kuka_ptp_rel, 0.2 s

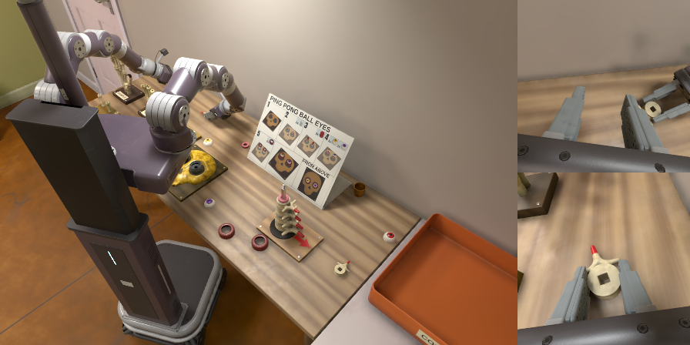R joints 6 77 35 38 -96 -51 -141, 587 -71 23, 32 74 -59, 91 -41 -2, 37. L joints 1 48 52 42 94 39 49, 644 62 150, 53 -62 -58, -76 -65 0, 46. Torso joints 786. Base. Camera -739 -715 1093, 67 22 -71, 26 -96 -5

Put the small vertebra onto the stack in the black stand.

R: PTP_REL {A1 -0.02, A2 -3.61, A3 1.65, A4 2.17, A5 0.16, A6 0.04, A7 -0.22}
R: GRIP(32.3)
L: PTP_REL {A1 0.01, A2 -0.04, A3 0.05, A4 0.02, A5 0.03, A6 0.01, A7 -0.04}
